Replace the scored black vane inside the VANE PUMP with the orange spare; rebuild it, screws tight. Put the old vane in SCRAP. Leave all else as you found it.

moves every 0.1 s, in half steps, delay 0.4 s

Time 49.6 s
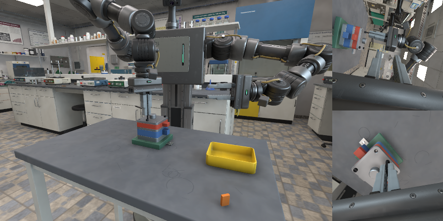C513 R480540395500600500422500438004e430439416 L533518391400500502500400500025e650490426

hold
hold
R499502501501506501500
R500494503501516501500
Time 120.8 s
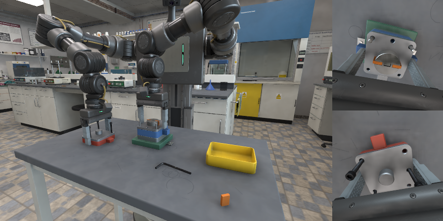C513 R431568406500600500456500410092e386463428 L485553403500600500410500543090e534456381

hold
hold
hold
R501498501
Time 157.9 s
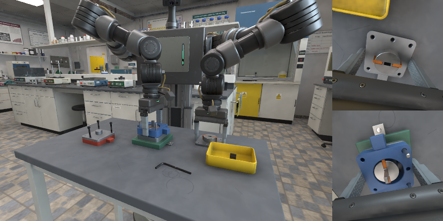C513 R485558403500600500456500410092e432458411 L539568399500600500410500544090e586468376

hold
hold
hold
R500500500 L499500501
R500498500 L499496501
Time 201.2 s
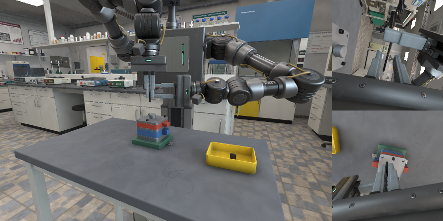C513 R484523389500600500400500502004e434432419 L487519400400500501500400500025e620514402

R480572531500510500500 L608500476
R486562522500516500500 L579500481
R493538510500518500500e496524493 L552500488
R499516501500514500500e500508497 L526500495
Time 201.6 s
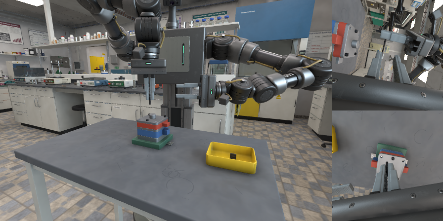C513 R484525391500600500400500501004e432434418 L506518397400500501500400500025e638503414

Re500500500 L509500497
hold
hold
hold
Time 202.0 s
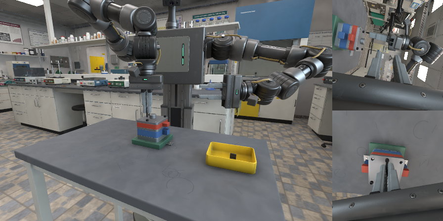C513 R481538395500600500400500510004e429442415 L526518393400500501500400500025e648493424

hold
R500502500
R500504500
R499508501
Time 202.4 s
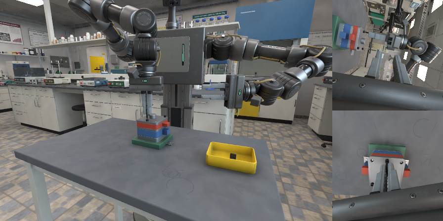C513 R481539395500600500401500514004e429442415 L528519392400500501500400500025e649492424

R499508501501502499500
R500506500501516499500
R501504501500530500500
R501504501500540500500 L500500500
R503504500500542500500
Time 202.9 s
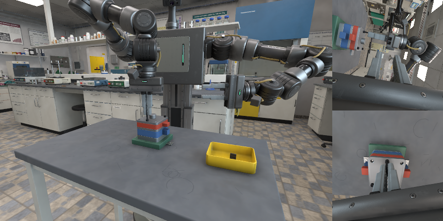C513 R481540395500600500401500514004e429443415 L528519392400500501500400500025e649492424

R503504500503542500500
R503504500501542499500
R503504500500542500500
R503504500500540500500
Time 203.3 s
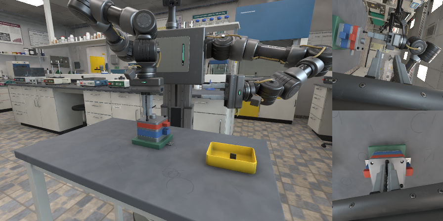C513 R481540395500600499404500527004e429444415 L528518393400500501500400500025e649492424

R501506499501542499500
R500506500501540499500
R500504500500524500500
R501502501500508500500
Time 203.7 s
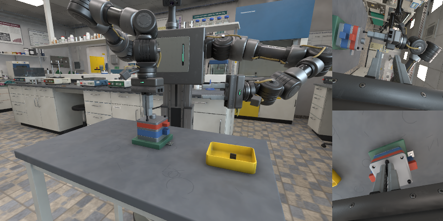C513 R482540395500600500418500557004e428446414 L528519392400500501500400500025e649492424

R501502501500502500500
hold
hold
R500502500500516500500e503498500
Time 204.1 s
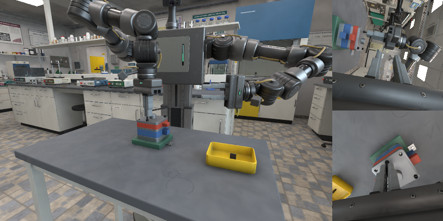C513 R482541395500600500435500576004e428449413 L528519392400500501500400500025e649492424

R500502500500532500500
R501502499500540500500
R501502499500540500500
R501502499500540500500e504492501
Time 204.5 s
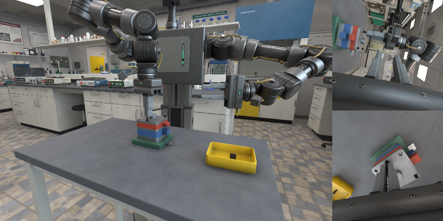C513 R482541395500600500436500577004e428449413 L528518392400500501500400500025e649492424

R501502499500542500500e508484503
R501502499500542500500
R500502500500540500500
R500502500501526499500
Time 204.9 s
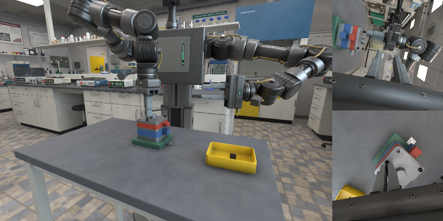C513 R482541395500600500459500591004e428449413 L528519392400500501500400500025e649492424

hold
hold
R500502503501492501500
R500500503501482501500
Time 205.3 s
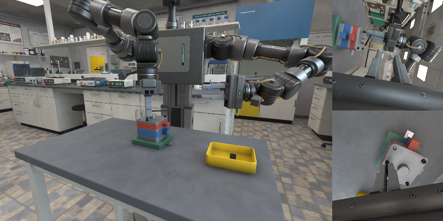C513 R482541394500600499484501599004e429448413 L528519392400500501500400500025e649492424

R500488503500484500500
R503474503500490500500
R511470511500482500500
R525478523500464500500
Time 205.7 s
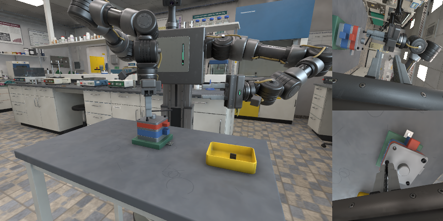C513 R482541394500600500481500598004e428448413 L528519392400500501500400500025e649492424

R548488540500436500500e540476503
R563496553500416500500e554474504
R563502553500420500500
R547506543500442500500
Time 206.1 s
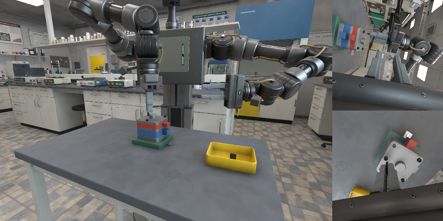C513 R484536396500600500469500595004e429445414 L528518392400500501500400500025e649492424

R527514524501476499500
R510520510501504499500
R501516501
hold
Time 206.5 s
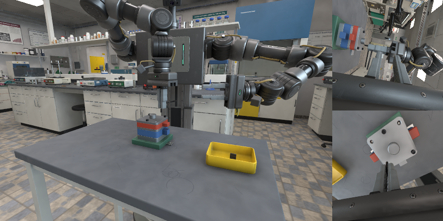C513 R495536406500600500425500567004e439441415 L528518392400500501500400500025e649492424

R500500500
hold
hold
R499504499500502500500
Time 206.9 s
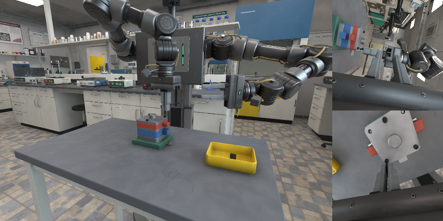C513 R497539408500600500424500565004e442443414 L528519392400500501500400500025e649492424

R499506499
R500508500
R499506501500502500500
R500504500500516500500
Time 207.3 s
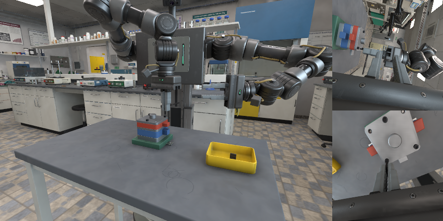C513 R498539408500600500424500565004e442443414 L528518392400500501500400500025e649492424

R500504500500532500500
R500504500500540500500
R500504500500540500500
R500504500500540500500
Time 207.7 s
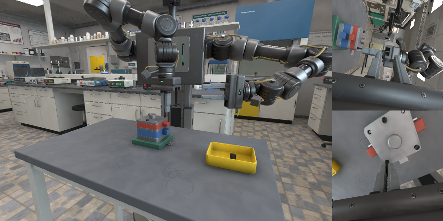C513 R498540408500600500425500566004e442444414 L528518392400500501500400500025e649492424

R500504500500542500500
R500502500500542500500
R500500500501542499500
R500500500501542499500
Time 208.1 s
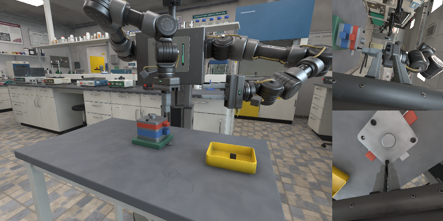C513 R498540407500600500446500584004e442446413 L528519392400500501500400500025e649492424

R500502500500538500500
R500502500501524501500e506500500
hold
hold
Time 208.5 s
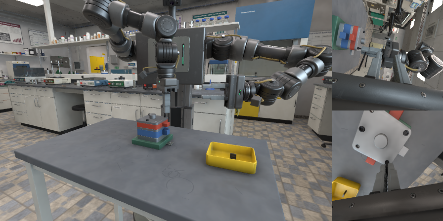C513 R498541407501600500473500596004e441448413 L528519392400500501500400500025e649492424

R500502500500516500500
R500502500500532500500
R500502500500540500500e500500500
R500502500500542500500e503488503
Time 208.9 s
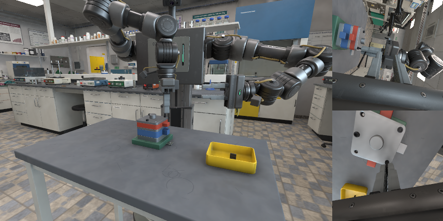C513 R498541407500600500487500599004e442448412 L528518392400500501500400500025e649492424

R499502499500542500500
R500502500500538500500e503498500
R500502500501526499500
hold
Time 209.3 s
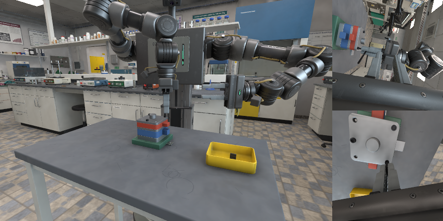C513 R498541407500600500504500600004e442449412 L528519392400500501500400500025e649492424

hold
R500502500501512501500
R500502500501522501500
R500502500500526500500
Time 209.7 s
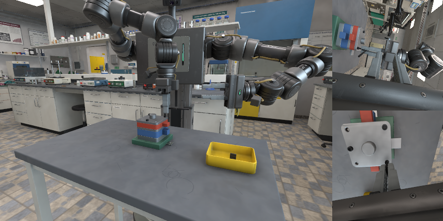C513 R498541406500600500528500596004e442447413 L528518392400500501500400500025e649492424

R500502500500526500500
R500502500501518499500
hold
hold
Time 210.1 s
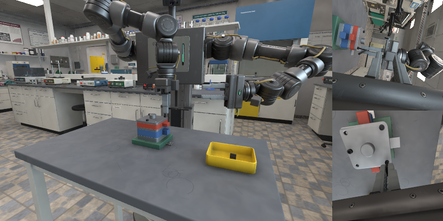C513 R498541406500600500535500594004e442448413 L528519392400500501500400500025e649492424

R501502501500492500500
R500500503500482500500
R500490503500484500500
R499476501500490500500
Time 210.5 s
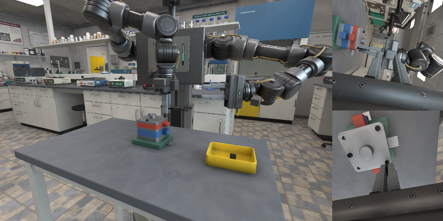C513 R498541406500600500545500590004e441448412 L528518392400500501500400500025e649492424

R496470504500486500500
R487476507500472500500
R476488512500446500500e480478508
R466496519500420500500e472474511
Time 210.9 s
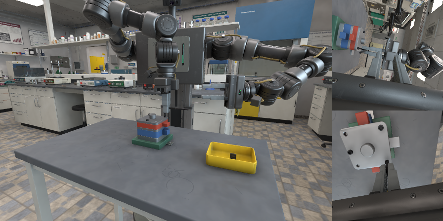C513 R498540406500600500536500593004e442448412 L528519392400500501500400500025e649492424

R459500523500404500500e466476511 Le500494497
R456500526500396500500
R457498525500396500500
R460500522501404501500
